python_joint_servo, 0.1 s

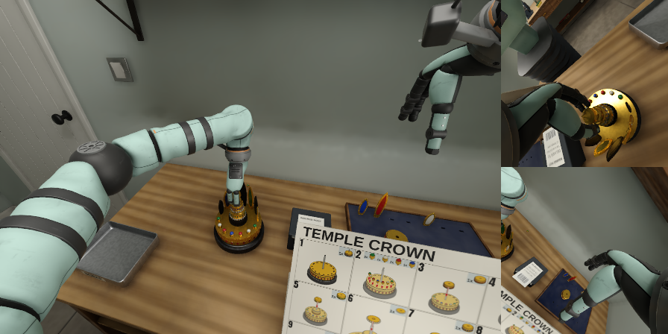R joints 127 68 -79 109 -118 105 -143, 450 -127 461, 0 0 -100, 100 0 0, 81, tips 13 -10 103, 18 89 104, 3 90 105. L joints 87 44 -74 67 147 -121 -86, 550 187 178, 34 7 -94, 92 19 34, 33, tips 12 -16 104, 20 -62 105, 5 -62 105. Torso joints 274. Base. Head 15 31. Camera 131 23 598, 78 22 -59, 26 -97 -2
right.servo_j([2.219, 1.185, -1.372, 1.901, -2.063, 1.830, -2.502])
right.gripper.move(0.081)
right.move_thumb(0.013, -0.010, 0.103)
right.move_index(0.018, 0.089, 0.104)
right.move_middle(0.003, 0.090, 0.105)
left.servo_j([1.524, 0.772, -1.290, 1.163, 2.559, -2.112, -1.504])
left.gripper.move(0.033)
left.move_thumb(0.012, -0.016, 0.104)
left.move_index(0.020, -0.062, 0.105)
left.move_middle(0.005, -0.062, 0.105)
torso.move(0.274)
base.move(0.000, 0.000, 0.000)
head.move(0.261, 0.539)

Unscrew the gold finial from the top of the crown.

left.servo_j([1.505, 0.748, -1.245, 1.191, 2.530, -2.286, -1.806])
left.gripper.move(0.034)
